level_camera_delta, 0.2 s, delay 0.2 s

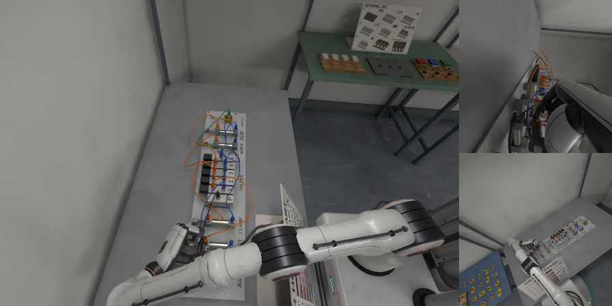R -31 841 236, 85 49 20, -13 -17 98, 0, tips 19 52 154, 26 78 159, 9 64 89, -14 61 79, -31 60 72. Base. Camera 903, 5 80 59, 100 -6 0

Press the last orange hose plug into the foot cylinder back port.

R494490498500500499506t506493500i499511498m499498510r500497509l501497508 B500500500
